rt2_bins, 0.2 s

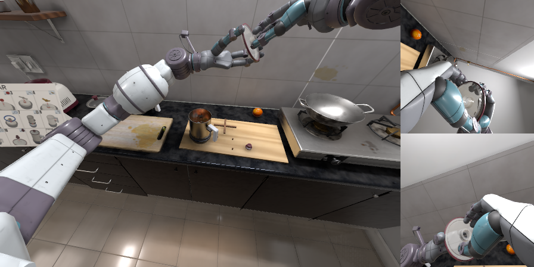R 723 -78 451, 23 75 -61, 97 -18 14, 51, tips 21 22 153, 34 94 155, 9 94 154. L 736 -52 435, -32 -76 57, -57 63 53, 107, tips 21 5 153, 30 -120 155, 6 -125 155. Base. Head 10 47. Camera 213 14 547, 67 12 -73, 17 -99 0

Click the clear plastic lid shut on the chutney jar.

0 128 128 128 128 128 128 147 128 130 129 128 126 128 128 127 128 128 128 128 128 128 128 58 128 128 128 128 128 128 128 128 128 128 128 128 128 128
